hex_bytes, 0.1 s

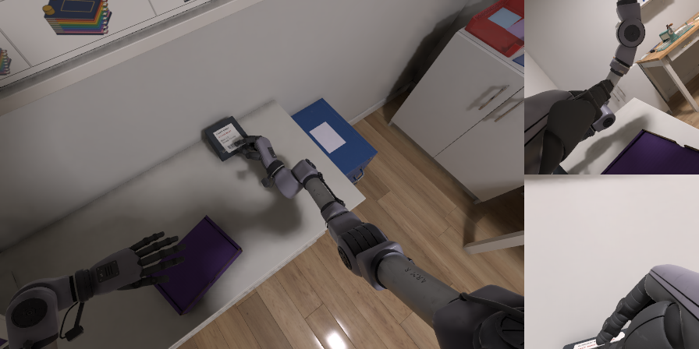R -80 752 455, -88 35 33, 8 -58 81, 0, tips 14 41 124, 21 52 125, 5 44 69, -11 40 61, -27 38 55. L -262 676 49, 38 91 18, -82 42 -40, 28, tips 56 -104 74, 30 -142 99, 5 -153 102, -20 -145 97, -44 -122 85. Base. Camera 1662, 0 91 42, 100 0 0

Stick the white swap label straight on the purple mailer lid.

8638277BC7E581B7EFFFF800800800800800800800800800800800800800800800800800800800800800B41800800800800800800800800800800800800800800800800800800
